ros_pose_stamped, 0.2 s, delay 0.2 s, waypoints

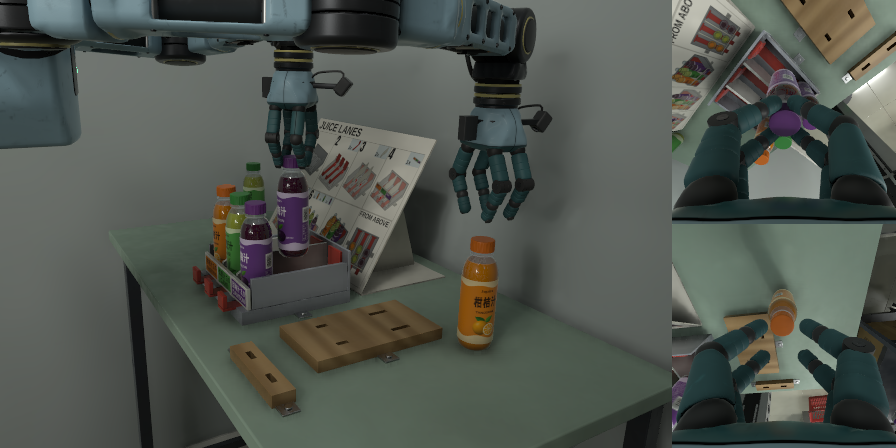R 601 -273 209, 0 0 -100, -9 -100 0, 30, tips 19 -23 131, 19 23 131, -19 23 131, -19 -23 131. L 434 -15 248, -1 0 -100, -71 -70 0, 4, tips 19 11 130, 19 -10 130, -19 -12 131, -19 14 131. Base. Camera 37 -835 397, 48 83 -27, 87 -50 1
right_pose: {position: {x: 0.6010, y: -0.2726, z: 0.2089}, orientation: {x: 0.999, y: -0.043, z: -0.001, w: 0.000}}
right_gripper: {position: 0.0298}
right_thumb: {thumb_x: 0.0185, thumb_y: -0.0231, thumb_z: 0.1312}
right_index: {index_x: 0.0186, index_y: 0.0228, index_z: 0.1314}
right_middle: {middle_x: -0.0186, middle_y: 0.0230, middle_z: 0.1314}
right_ring: {ring_x: -0.0186, ring_y: -0.0233, ring_z: 0.1311}
left_pose: {position: {x: 0.4337, y: -0.0146, z: 0.2478}, orientation: {x: 0.922, y: -0.386, z: -0.004, w: 0.000}}
left_gripper: {position: 0.0041}
left_thumb: {thumb_x: 0.0191, thumb_y: 0.0106, thumb_z: 0.1304}
left_index: {index_x: 0.0186, index_y: -0.0097, index_z: 0.1301}
left_middle: {middle_x: -0.0186, middle_y: -0.0119, middle_z: 0.1307}
left_ring: {ring_x: -0.0186, ring_y: 0.0142, ring_z: 0.1308}
base: {forward: 0.0000, left: 0.0000, turn_left: 0.000}

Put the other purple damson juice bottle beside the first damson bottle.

right_pose: {position: {x: 0.6018, y: -0.2720, z: 0.1693}, orientation: {x: 0.999, y: -0.043, z: 0.000, w: 0.001}}
right_gripper: {position: 0.0262}
right_thumb: {thumb_x: 0.0185, thumb_y: -0.0206, thumb_z: 0.1308}
right_index: {index_x: 0.0186, index_y: 0.0193, index_z: 0.1304}
right_middle: {middle_x: -0.0186, middle_y: 0.0195, middle_z: 0.1304}
right_ring: {ring_x: -0.0186, ring_y: -0.0198, ring_z: 0.1306}
left_pose: {position: {x: 0.4277, y: -0.0139, z: 0.2087}, orientation: {x: 0.922, y: -0.386, z: -0.001, w: 0.000}}
left_gripper: {position: 0.0000}
left_thumb: {thumb_x: 0.0189, thumb_y: 0.0072, thumb_z: 0.1292}
left_index: {index_x: 0.0186, index_y: -0.0044, index_z: 0.1284}
left_middle: {middle_x: -0.0186, middle_y: -0.0038, middle_z: 0.1281}
left_ring: {ring_x: -0.0186, ring_y: 0.0044, ring_z: 0.1269}
base: {forward: -0.0003, left: 0.0000, turn_left: 0.000}
